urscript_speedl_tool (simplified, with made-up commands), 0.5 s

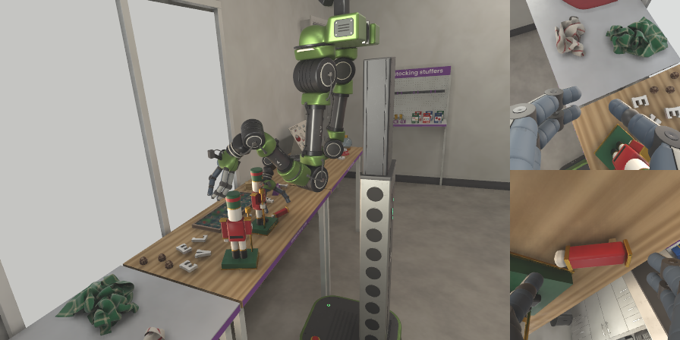R 56 684 1546, 37 85 -38, 89 -21 40, 115, tips 0 -67 145, 12 65 147, -12 65 147. L -170 371 981, -48 82 -31, -54 0 84, 30, tips 0 24 146, 12 -23 147, -12 -23 147. Base. Camera 1597, -3 30 95, 100 9 0

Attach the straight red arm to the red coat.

right: speedl(in_tool([0.010, -0.004, 0.045, 0.00, 0.00, 0.00]), a=5)
right: rq_move(23)
right: set_thumb([0.000, 0.000, 0.000])
right: set_index([0.000, 0.000, 0.000])
right: set_middle([0.000, 0.000, 0.000])
left: speedl(in_tool([0.000, 0.000, 0.000, 0.00, 0.00, 0.00]), a=5)
left: rq_move(194)
left: set_thumb([0.000, 0.000, 0.000])
left: set_index([0.000, 0.000, 0.000])
left: set_middle([0.000, 0.000, 0.000])
set_base([0.000, 0.000, 0.000])
